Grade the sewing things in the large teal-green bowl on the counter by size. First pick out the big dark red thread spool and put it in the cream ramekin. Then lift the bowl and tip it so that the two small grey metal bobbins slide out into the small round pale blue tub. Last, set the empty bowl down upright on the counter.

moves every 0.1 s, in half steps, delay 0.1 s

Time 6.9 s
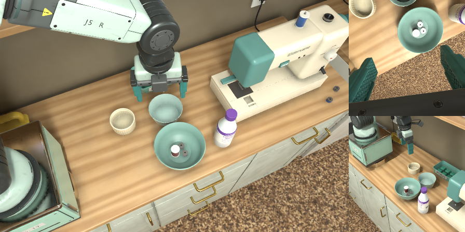C561 R490641343501600506600498509094e426542307

hold
R500506500502504499500
R502516499505510497495
R503530498509520495500
R502544496511530491495
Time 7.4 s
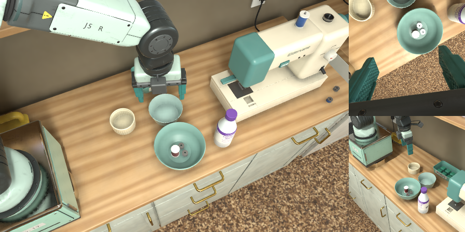C561 R490643343503600508600497505089e426542306

R504554495514536489500
R504554495514536489495
R506554494514536489500
R506554494516536488495
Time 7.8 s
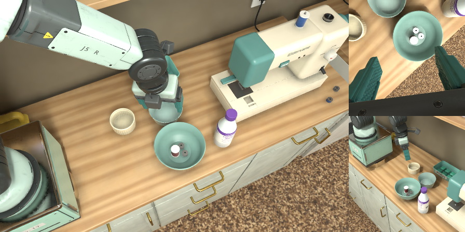C561 R491654342513598516597491479079e428542307

R506554494516536488500
R504554495515536491496
R504554495515536491500
R506554494514536489495
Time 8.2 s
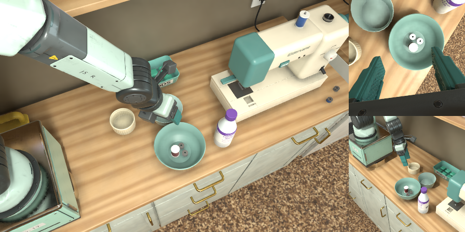C561 R492665341525594522588488454070e432544307

R506554491514536489500
R506554491514536489495
R506554491516536488500
R504552495516536488495e576546468
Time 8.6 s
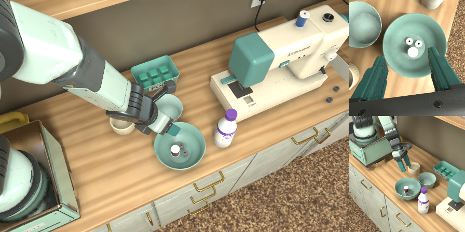C561 R494676339537590523572487432060e445549302

R505552492516538488500
R505552492516536488495
R506552491514536489500
R505552492514536489500
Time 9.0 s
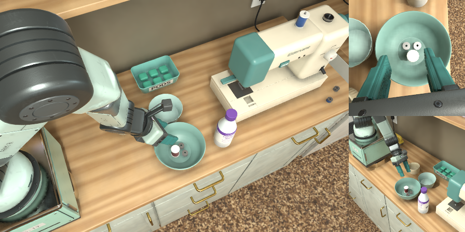C561 R495687338550584521551491415050e460559297

R504552491514536489500
R504552491514534489500
R505544492513528490500
R504530495508520493500
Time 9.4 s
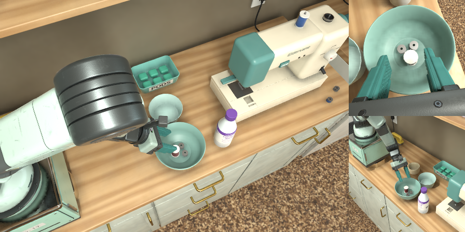C561 R495697336561578516528498404050e475575297

R502516496505512497500
hold
hold
R500502500
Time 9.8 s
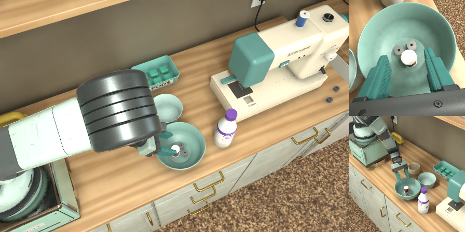C561 R496700335564576514521500402050e479583297

R503512501
R508524502
R514538503
R516548504
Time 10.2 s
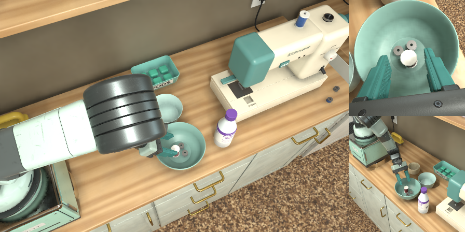C561 R497704336563576514521500402050e481585297

R515548502
R513540502
R508524502
R505512501500500500460
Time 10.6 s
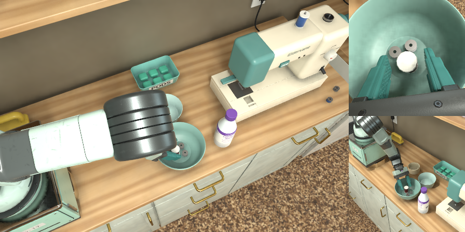C561 R500713336563576514521500402050e485595298

R502506499500500500460
R500506500500500500460
R500504500500500500469
hold
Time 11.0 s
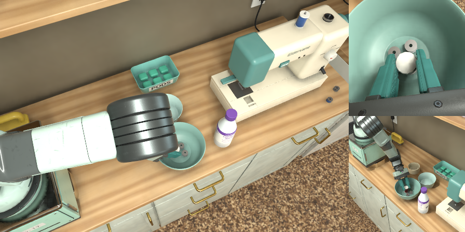C561 R500714336564576514521500402028e486597298

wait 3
R500490500
R500472500
R500442500
R502420503
R502410520
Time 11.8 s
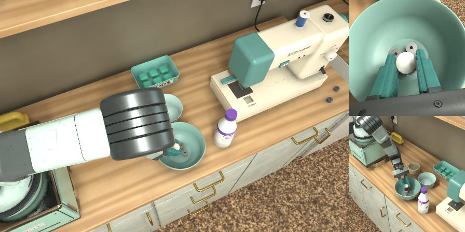C561 R500708336564576514521500402028e483591297

R503412540500498500500
R494440567
R483470588
R459492595500498500500
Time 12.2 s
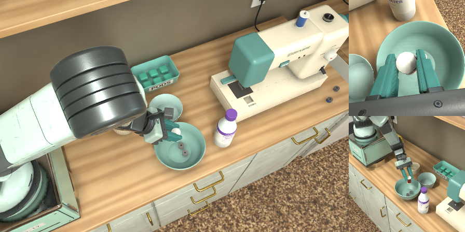C561 R500692344563576514522500402028e473574301

R440502586
R421504574500498500500
R411504558500498500500
R401504541
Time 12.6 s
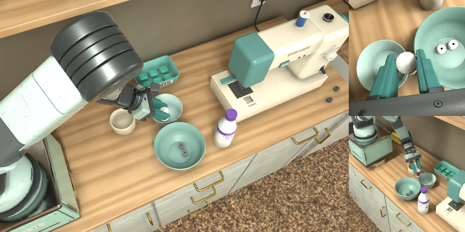C561 R489691361563576515523500403028e471575317

R394506526500498500500
R395508512
R398512501
R416526492
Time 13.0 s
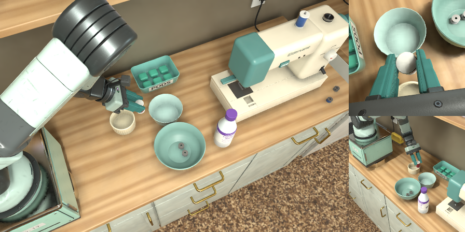C561 R468692367563576516524500403028e467579331

R438538491498498501500
R467538492
R486530497
R497516499
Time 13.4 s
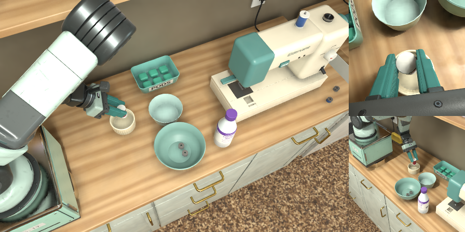C561 R455698366563576516525499403028e465588343

hold
hold
R501510502
R501524502502500499500e516538504
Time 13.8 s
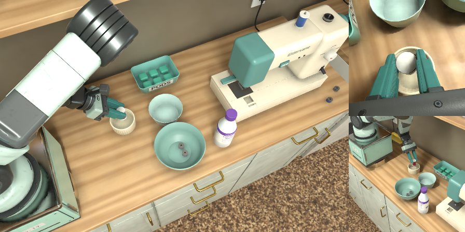C561 R454700366563576516525499403028e465590344

R501540502e530566503
R502548499e536582497
R500548500e535580493
R500538500e531572486
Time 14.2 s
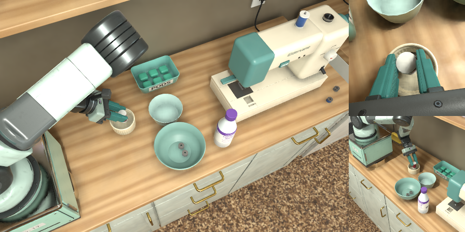C561 R455707366563576516525500403028e470602345

R500524500e522552487
R500514500e516534488
Re512524488
R500504500500502500510e512520488
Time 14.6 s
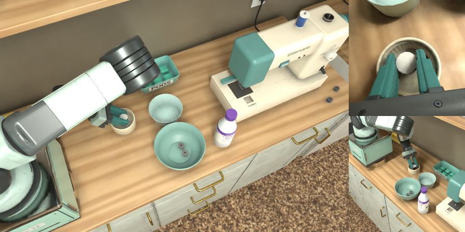C561 R454713366563576516525500403028e475613342

Re508514493
R500502500
hold
hold
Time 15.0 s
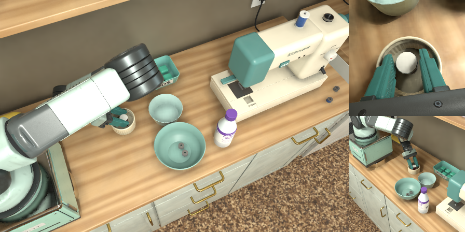C561 R454714366563576516524500403038e477616341

hold
R500486500
R500466500
R505436501
R516420500502500499500
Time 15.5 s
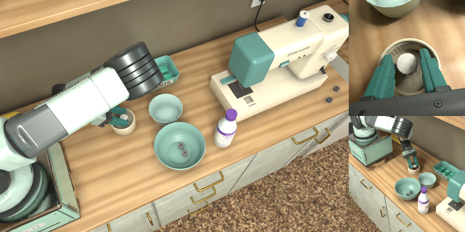C561 R455711366563576516524500403038e477613340

R551430495503500498500
R587458489505500497500
R607482480507500496500
R609492467508498498500
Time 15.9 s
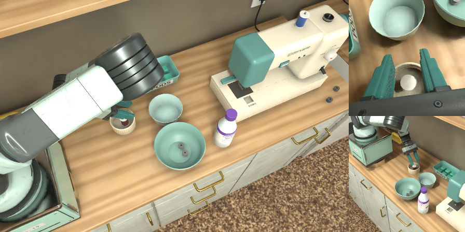C561 R464698365564575517524502403038e479597328

R604496456508498498500
R600498444508500498500
R593498434507500496500
R587498427507500496500
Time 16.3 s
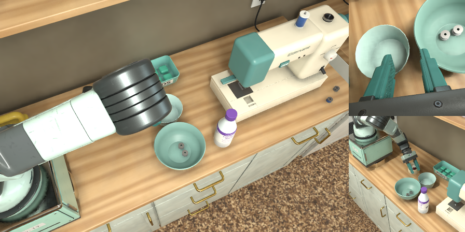C561 R486696357565573522525507403038e482590306

R577496418510500497500
R569498409510500497500
R555498401510498497500
R543498397509498495500
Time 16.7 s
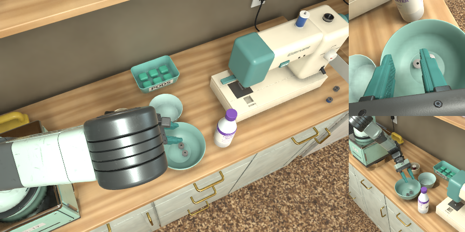C561 R502696340567570526525512404038e482587284

R524500401509500495500
R510504417507500496500
R503512447
R501516471502500499500
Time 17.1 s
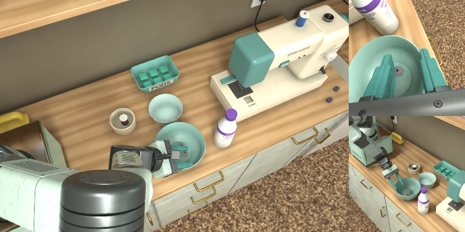C561 R508696321569566530526516405038e476588261

R499512491
hold
hold
R500500500
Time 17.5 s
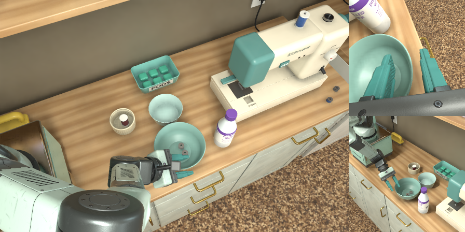C561 R508698317569565531526517405038e476591257

R500502500
R504510502
R506520506
R511534510501500502500
R513544511
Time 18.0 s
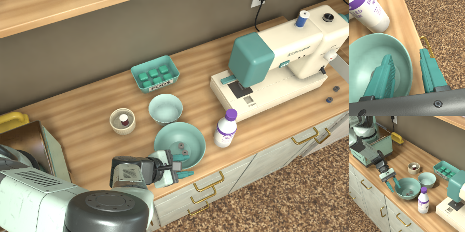C561 R509701318569566531526517405038e477593257

R513542511
R510534508502502499500
R506520506
R504512502500500500462
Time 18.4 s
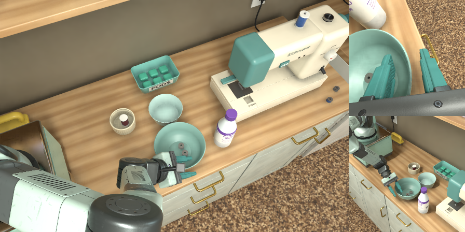C561 R512709320569565531525518405038e481602258

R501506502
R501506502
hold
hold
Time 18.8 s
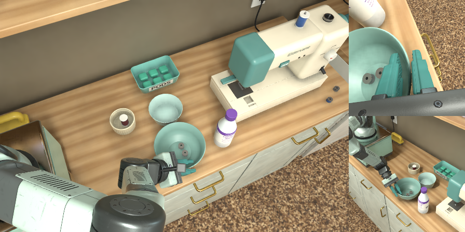C561 R512710321569566531526518405011e481604258

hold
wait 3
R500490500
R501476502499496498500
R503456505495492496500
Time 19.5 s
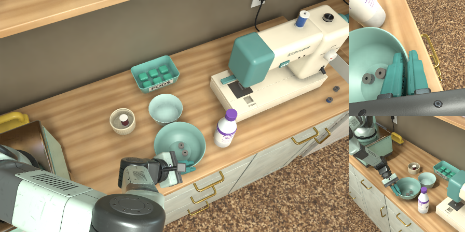C561 R512709321569566531526518405009e481603258

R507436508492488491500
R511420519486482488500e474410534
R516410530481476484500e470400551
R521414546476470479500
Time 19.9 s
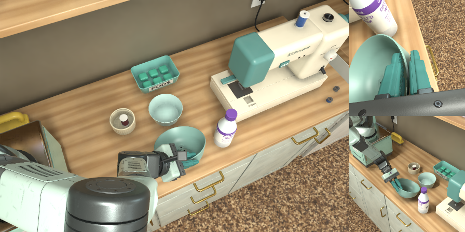C561 R514695323570563533537508407014e478591262

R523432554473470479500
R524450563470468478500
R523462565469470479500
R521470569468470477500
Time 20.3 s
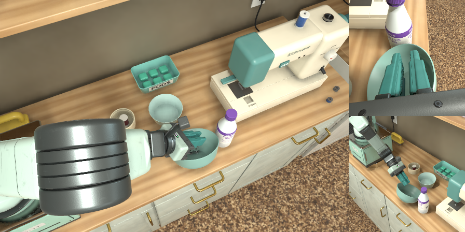C561 R518682335572559537556483419005e473575276

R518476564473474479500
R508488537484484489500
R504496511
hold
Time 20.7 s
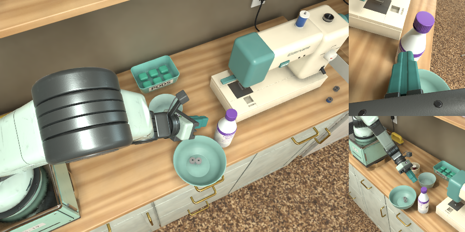C561 R521678345573557538564465432000e471571288

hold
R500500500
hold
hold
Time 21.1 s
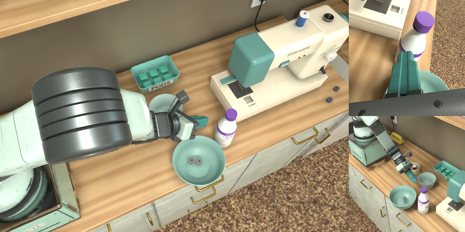C561 R521678345572557538564465431000e471571288

R499502491503504501538
R499508479507508503500
R500516461512516509500
R500522446518524510500
R501526439521528511500
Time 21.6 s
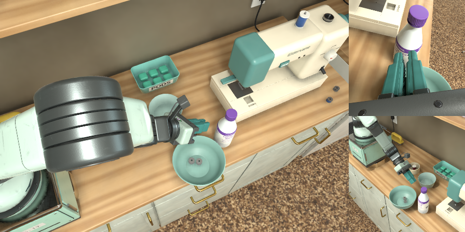C561 R521680341573558537561470426015e472572285

R499528437521528511500
R499526437522526513500
R498526436522528513500
R498528436522528513500
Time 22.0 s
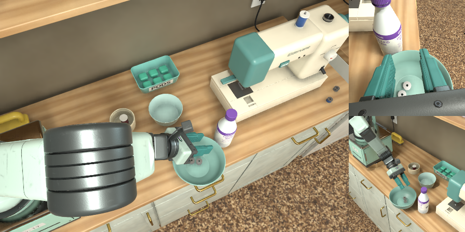C561 R521685328575559531547486413038e474578274

R498528436522528513500
R499526437521528511500
R499528437521528511500e491524447
R500530442519524512500
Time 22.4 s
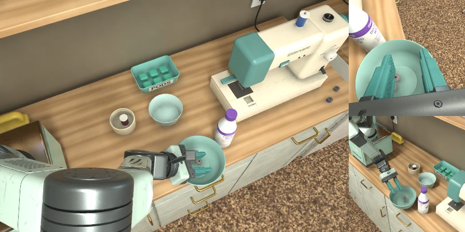C561 R521691315575561525529504404038e474583261

R501530451515520510500
R498528466510514505500
R498522485507508503500e500530472
R499512494e500520481
